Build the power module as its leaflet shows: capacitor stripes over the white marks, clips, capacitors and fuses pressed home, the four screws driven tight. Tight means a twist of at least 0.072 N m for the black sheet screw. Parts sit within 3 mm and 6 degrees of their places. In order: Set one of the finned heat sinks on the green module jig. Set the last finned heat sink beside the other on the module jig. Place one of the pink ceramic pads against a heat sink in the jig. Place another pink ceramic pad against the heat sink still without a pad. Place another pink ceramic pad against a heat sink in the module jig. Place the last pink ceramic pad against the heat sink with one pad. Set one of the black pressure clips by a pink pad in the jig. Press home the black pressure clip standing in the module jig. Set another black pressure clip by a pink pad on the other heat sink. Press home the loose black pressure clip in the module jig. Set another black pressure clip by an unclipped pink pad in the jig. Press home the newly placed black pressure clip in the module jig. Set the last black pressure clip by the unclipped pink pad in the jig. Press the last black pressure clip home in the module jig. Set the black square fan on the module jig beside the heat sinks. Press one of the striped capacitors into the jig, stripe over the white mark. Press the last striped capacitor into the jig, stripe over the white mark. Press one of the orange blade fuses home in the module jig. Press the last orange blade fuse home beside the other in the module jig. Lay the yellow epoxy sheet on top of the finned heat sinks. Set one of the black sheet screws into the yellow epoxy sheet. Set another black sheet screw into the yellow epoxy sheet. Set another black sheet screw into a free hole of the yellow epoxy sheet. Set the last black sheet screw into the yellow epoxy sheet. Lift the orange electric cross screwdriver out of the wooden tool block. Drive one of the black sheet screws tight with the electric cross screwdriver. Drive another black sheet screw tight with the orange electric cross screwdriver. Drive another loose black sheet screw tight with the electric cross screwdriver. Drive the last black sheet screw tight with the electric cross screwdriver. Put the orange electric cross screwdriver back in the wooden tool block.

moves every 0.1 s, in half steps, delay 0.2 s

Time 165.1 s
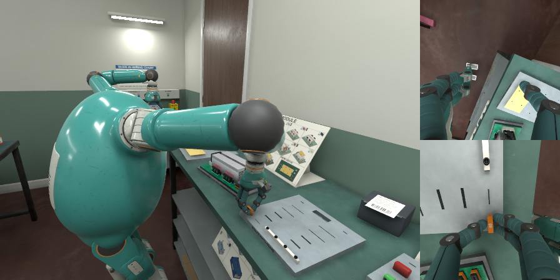C518 R538612401500600500408500461009t500487646i512513647m488513646e519522336 L420565554500600500574500567105t500562645i512439647m488439647e346515547

Rt500511494i500492496m500492496
Rt500522487i500484491m500484492
R500498500t500530480i500478487m500478488
R500480500t500528482
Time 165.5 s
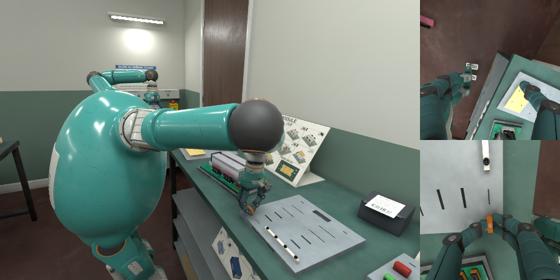C518 R538612401500600500408500461005t500489646i512510647m488510647e519522336 L420565554500600500574500567105t500562645i512439647m488439647e346515547

R501460503i500478489
R500450509
R497450519500498500500
R496462540499494502500
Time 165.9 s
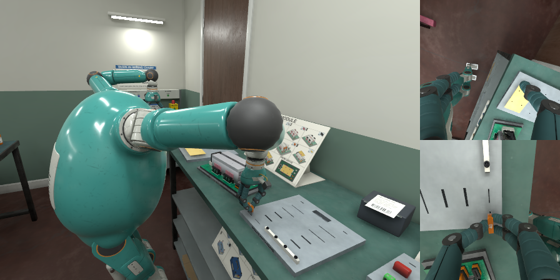C518 R538607402501600500408501461002t500491644i512510646m488510646e518521335 L420565554500600500574500567105t500562645i512439647m488439647e346515547

R492478561498490504500e541510544
R490488584498488504500e559512571
R491490600496486503500
R490492598496486503500
